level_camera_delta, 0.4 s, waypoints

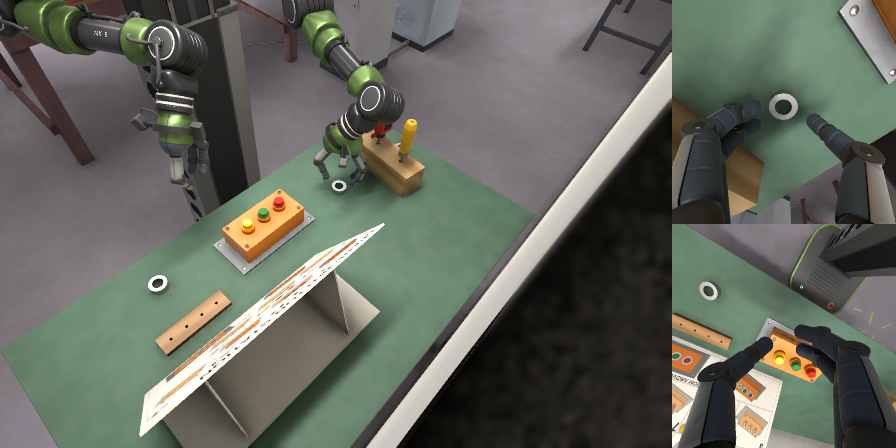R -251 573 546, 0 100 0, 14 0 99, 24, tips 0 -21 145, 12 20 147, -12 20 147. L 50 702 689, 0 100 0, -99 0 10, 50, tips 0 34 145, 12 -33 146, -12 -33 146. Base. Camera 1604, 5 79 61, 100 -6 0

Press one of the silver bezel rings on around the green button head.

R501500500500500500499t500500500i500500500m500501500 L500505499500499500501t500500500i500501500m500501500 B501500500
